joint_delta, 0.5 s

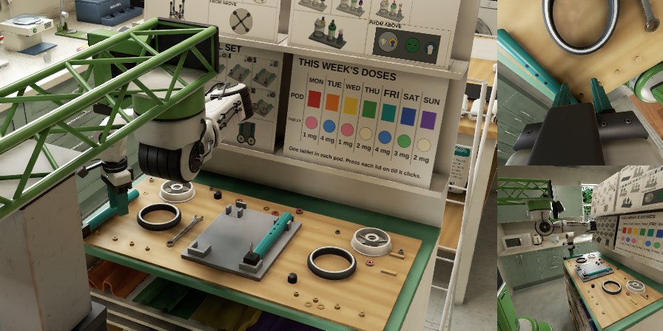R joints -2 85 -107 103 -99 75 -44, 578 342 80, 0 0 -100, -49 -87 0, 42. Torso joints 503. Base. Camera -693 -661 1059, 80 38 -47, 43 -90 1

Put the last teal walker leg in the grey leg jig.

R390490506388521490241500 B500500500
